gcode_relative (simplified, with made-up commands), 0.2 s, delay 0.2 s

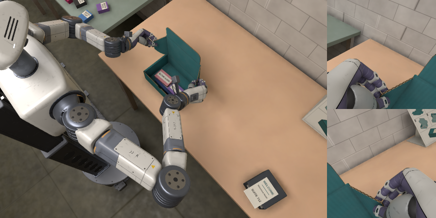R 539 -283 985, 58 56 -59, 70 -71 0, 0, tips 15 40 124, 21 55 125, 4 53 125, -12 49 120, -28 50 110. L 541 5 986, 57 -57 -59, -71 -70 -1, 0, tips 15 -40 124, 21 -54 125, 4 -52 126, -12 -47 121, -28 -49 109. Camera 140 -618 1933, 20 33 -92, 75 -66 -7

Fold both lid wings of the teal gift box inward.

T1 G91 G1 X0.0 Y0.0 Z0.0 A0.0 B0.0 C0.0 S18.1
T1 M100 (thumb) -0.3 -10.7 0.4
T1 M100 (index) 0.1 9.9 0.3
T1 M100 (middle) -0.1 9.7 0.3
T1 M100 (ring) 0.0 10.3 -0.1
T1 M100 (little) 0.0 10.4 0.0
T2 G91 G1 X0.0 Y0.0 Z0.0 A0.0 B0.0 C0.0 S17.1
T2 M100 (thumb) -0.4 9.9 0.3
T2 M100 (index) 0.6 -10.2 0.2
T2 M100 (middle) -0.1 -9.1 -0.3
T2 M100 (ring) -0.4 -15.3 0.9
T2 M100 (little) 0.0 -12.4 1.0
